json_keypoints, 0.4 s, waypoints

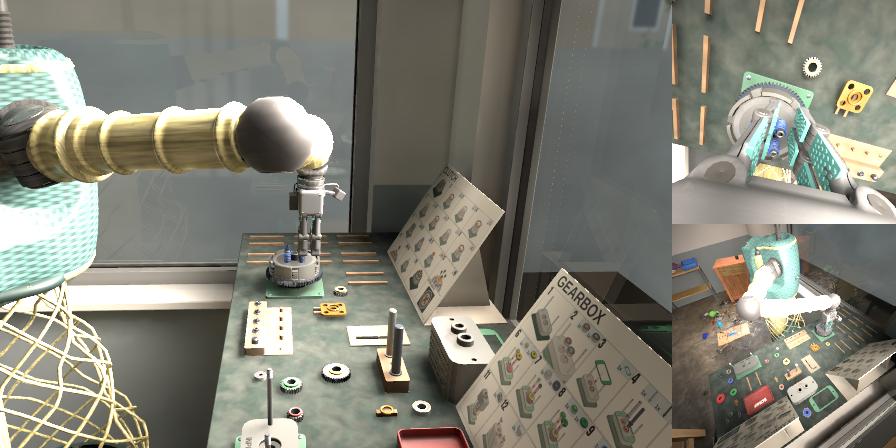R 610 -299 115, -1 0 -100, -46 -89 1, 22. Base. Camera -70 -1436 640, 52 79 -33, 84 -54 3
{"arm": {"points": [611.4, -298.9, 234.6, 619.6, -280.4, 114.4, 600.2, -317.5, 114.7]}, "base": [0.0, 0.0, 0.000]}

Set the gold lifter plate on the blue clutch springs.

{"arm": {"points": [607.4, -334.0, 250.1, 626.9, -294.2, 129.8, 585.0, -374.4, 130.4]}}
